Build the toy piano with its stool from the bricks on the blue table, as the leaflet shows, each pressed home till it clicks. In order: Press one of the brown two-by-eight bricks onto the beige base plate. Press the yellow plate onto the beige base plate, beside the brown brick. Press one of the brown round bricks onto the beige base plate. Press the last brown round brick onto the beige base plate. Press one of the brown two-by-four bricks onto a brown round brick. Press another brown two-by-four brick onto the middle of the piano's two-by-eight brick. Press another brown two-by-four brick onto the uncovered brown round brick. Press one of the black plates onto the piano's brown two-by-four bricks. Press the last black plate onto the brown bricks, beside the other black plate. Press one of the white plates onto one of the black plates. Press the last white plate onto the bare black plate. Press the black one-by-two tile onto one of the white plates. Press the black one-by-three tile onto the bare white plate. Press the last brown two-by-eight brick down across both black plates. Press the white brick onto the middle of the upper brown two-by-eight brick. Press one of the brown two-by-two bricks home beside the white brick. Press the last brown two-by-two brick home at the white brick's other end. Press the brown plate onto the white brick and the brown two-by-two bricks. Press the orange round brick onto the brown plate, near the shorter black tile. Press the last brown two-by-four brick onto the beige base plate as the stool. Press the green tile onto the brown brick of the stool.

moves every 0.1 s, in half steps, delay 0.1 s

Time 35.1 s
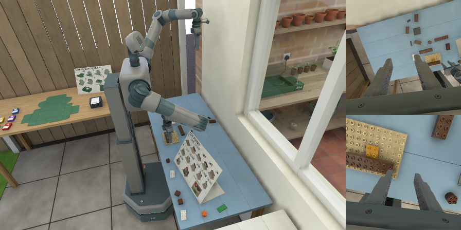C537 R472825590500600500536500407049e528733535 L536673691500600501516501401050e464616734

R486500327498480500500e435524276 L480654439498486498500e537560521
R488506335498482498500e417516278 L480652439498486498500
R489514351500484498500e407502298 L477650437498486500500e549560509
R492524387500488498500e412502342 L477652437498486500500e560564502
R495526425e428504392 L480652439498486500500e566562493
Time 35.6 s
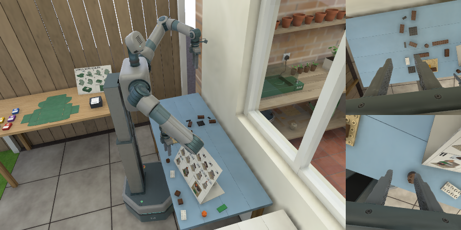C537 R470826555500600500548500412049e516736491 L532706678500600501526501403050e471628738

R499520462e454504444 L482652440500486498500e568550483
L482654442500484498500e575548475
L480654441498484498500e579552468
L480652441498484500500
L480652441498486500500
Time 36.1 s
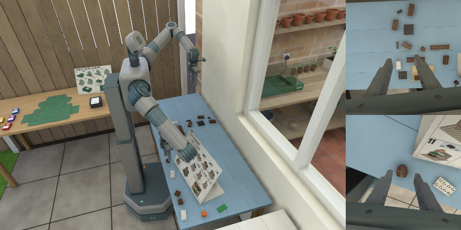C537 R470829548500600500550500413049e506737476 L529739666500600500537501407050e487640734

L480652441500486498500
L480652441500486498500e587590446
L480652441500484498500e584598441
L482652440500486498500e579608435
L482654440500486498500e569620437
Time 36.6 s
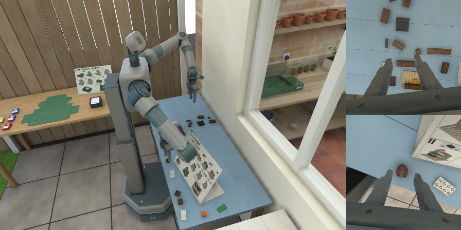C537 R470829548500600500550500413049e506737476 L525771653499600501547501412050e505657724

Re502498502 L482654440500488498500e559628435
R498500500 L482654442500486498500e548632433
L482654442500488498500e536634436
L484652442500488498500
L485644444500490498500e499654451
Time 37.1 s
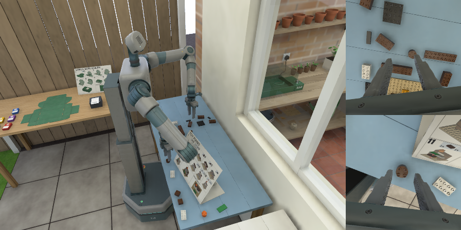C537 R470829548500600500550500413049e506737476 L521804640499600500555501417050e518683709

L486628450500492498500e475658468
L489600463500494498500e468628482
L491570477e478582484
L498538490
hold
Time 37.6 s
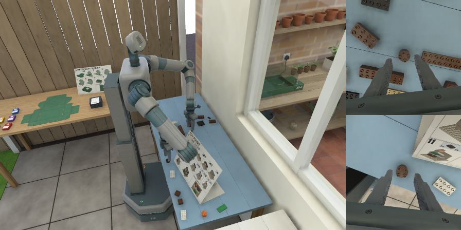C537 R470829548500600500550500413049e506737476 L518828631499600500559501420050e516711701

L502504500
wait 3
L498498500
hold
R498500502 L496496501
hold
hold
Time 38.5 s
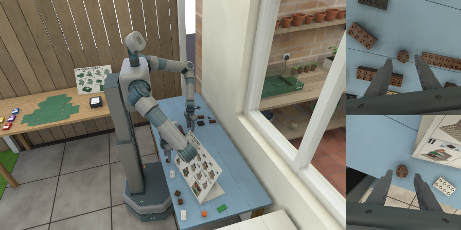C537 R470829549500600500550500413049e506737477 L518829631500600500559500420050e515713701

R498498502
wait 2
L498502500500512500500
L498506500500526500500
L498510500500550498500e506498491
L498514500500570498500e504502491
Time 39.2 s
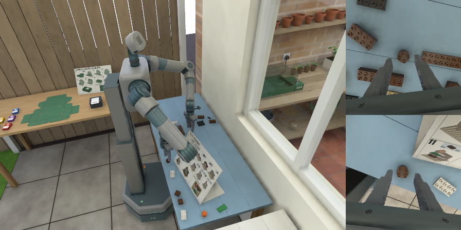C537 R470829549500600500550500413049e506737477 L518829631500600500552500415050e516713700

L500514500500586500500e497512496
L500516500500590500500e499510494
L500518500500578500500e495516495
L498522500500560500500e491520498
L498526500500536500500
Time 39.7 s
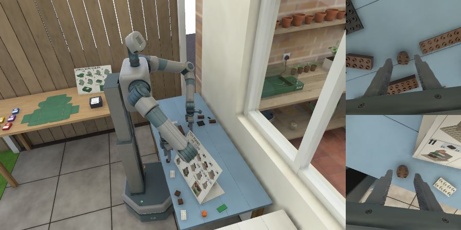C537 R470829549500600500550500413049e506737477 L519833631500600500501500400050e516714699

L498526500
L498522500
L496514501500500500460
L498506500500500498460
L498500500500500498469
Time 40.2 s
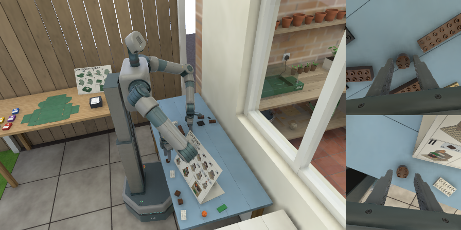C537 R470829549500600500550500413049e506737477 L519838631500600500485500401031e514719698

hold
L498498500
L493480497500498500500
L480460490500494500500
L445444470500484500500
